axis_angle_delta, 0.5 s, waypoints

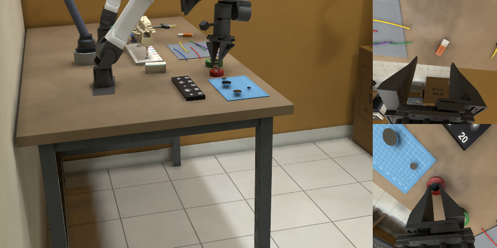R 429 -281 46, -11 -24 -96, -88 47 -1, 19. L 396 295 117, 2 1 -100, -3 100 1, 75. Camera 125 -2072 548, 10 92 -37, 99 -12 -3

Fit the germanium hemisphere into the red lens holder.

right position: 0.4 0.5 -0.6; rotation: 0.17 -0.72 0.68 0.4; gripper: 1.7
left position: 0.0 0.0 0.0
